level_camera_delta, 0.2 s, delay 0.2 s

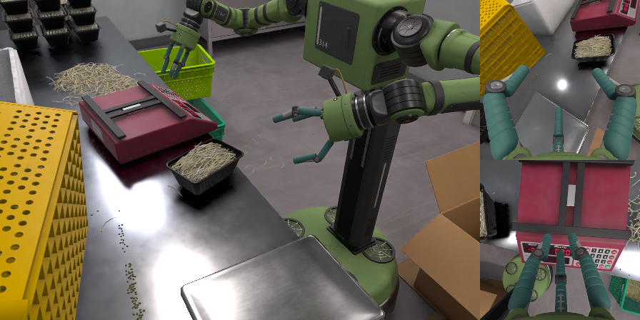R -221 529 1231, -41 82 -40, -89 -27 37, 32. L 95 443 722, -85 46 27, 30 -3 95, 102. Camera 714, 0 58 82, 100 0 0

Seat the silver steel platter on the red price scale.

R477533586533490511485 L501545473508469515500
